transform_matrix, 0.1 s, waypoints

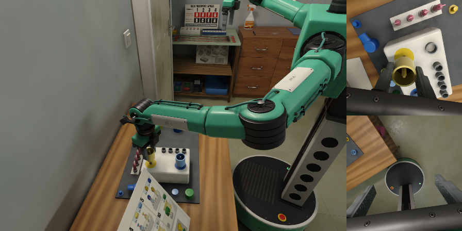R 494 -80 475, 0 0 -100, 0 -100 0, 110. L 554 624 148, 0 0 -100, -10 -100 0, 39. Base. Camera 197 1049 764, 39 -68 -62, -88 -48 -2
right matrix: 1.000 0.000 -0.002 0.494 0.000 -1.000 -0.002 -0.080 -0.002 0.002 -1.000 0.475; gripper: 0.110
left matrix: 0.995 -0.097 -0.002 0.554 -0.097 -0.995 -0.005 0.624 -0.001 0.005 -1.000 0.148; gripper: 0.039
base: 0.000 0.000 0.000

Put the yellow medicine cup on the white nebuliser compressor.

right matrix: 1.000 0.000 -0.001 0.494 0.000 -1.000 -0.001 -0.080 -0.001 0.001 -1.000 0.476
left matrix: 0.994 -0.112 0.001 0.554 -0.112 -0.994 -0.003 0.623 0.002 0.003 -1.000 0.146; gripper: 0.032
base: 0.000 0.000 -0.001
